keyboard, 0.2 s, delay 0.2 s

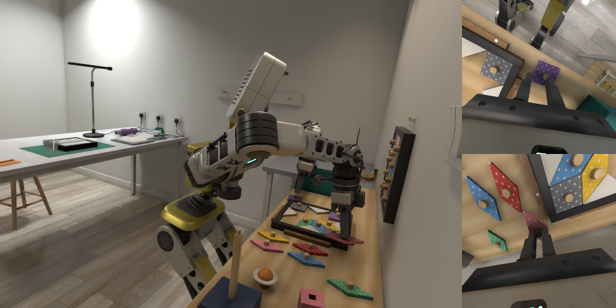R 343 343 663, 14 98 -11, 58 1 81, 12. L 300 356 1022, -15 99 2, 18 1 98, 28. Base. Camera 1214, 2 23 97, 100 -9 0

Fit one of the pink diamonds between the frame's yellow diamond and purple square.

R> d7 w41 q3 x12 L> f5 w1
